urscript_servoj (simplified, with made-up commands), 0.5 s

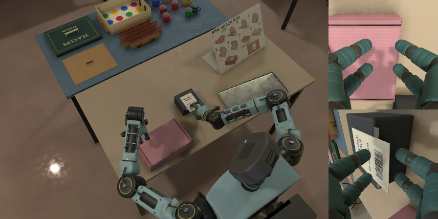R joints 77 44 -114 102 6 -56 -75, 595 -193 839, 82 -3 -58, -57 3 -82, 30, tips 18 -23 131, 19 23 131, -19 23 131, -19 -23 131. L joints 66 28 -56 76 63 -105 -141, 560 179 941, 0 0 -100, 100 1 0, 28, tips 18 22 131, 19 -22 131, -19 -22 131, -19 22 131. Torso joints 698. Base. Camera -54 391 2224, 45 -26 -85, -53 -85 -2
right: servoj([1.3366, 0.7686, -1.9880, 1.7728, 0.1023, -0.9727, -1.3074])
right: rq_move(188)
right: set_thumb([0.018, -0.023, 0.131])
right: set_index([0.019, 0.023, 0.131])
right: set_middle([-0.019, 0.023, 0.131])
right: set_ring([-0.019, -0.023, 0.131])
left: servoj([1.1490, 0.4868, -0.9756, 1.3305, 1.0984, -1.8253, -2.4596])
left: rq_move(192)
left: set_thumb([0.018, 0.022, 0.131])
left: set_index([0.019, -0.022, 0.131])
left: set_middle([-0.019, -0.022, 0.131])
left: set_ring([-0.019, 0.022, 0.131])
set_torso([0.698])
set_base([0.000, 0.000, 0.0000])

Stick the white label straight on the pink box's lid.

right: rq_move(221)
right: set_thumb([0.018, -0.014, 0.131])
right: set_index([0.019, 0.014, 0.131])
right: set_middle([-0.019, 0.015, 0.131])
right: set_ring([-0.019, -0.014, 0.131])
left: servoj([1.1490, 0.4864, -0.9756, 1.3290, 1.0985, -1.8249, -2.4604])
left: set_thumb([0.019, 0.023, 0.131])
